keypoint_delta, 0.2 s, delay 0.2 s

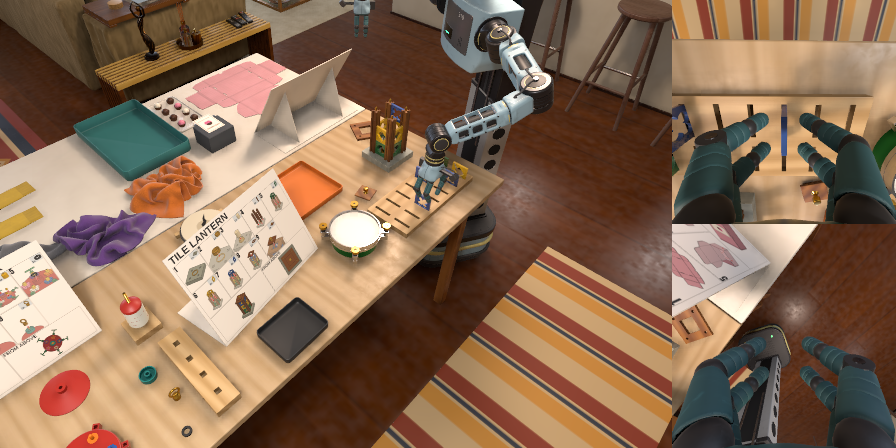R 96 882 1950, -1 100 0, 5 0 100, 36, tips 19 -26 131, 19 26 131, -19 26 131, -19 -25 131. L 295 1066 1155, 0 100 0, -70 0 -72, 31, tips 19 24 131, 19 -24 131, -19 -23 131, -19 24 131. Base. Camera 1157, -1 72 69, 100 1 0

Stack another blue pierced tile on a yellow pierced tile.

R500500500500500495500500504t500500500i500500500m500499500r500500500 L501529501496500496502500503i500500500m500500500r500499500 B500500500
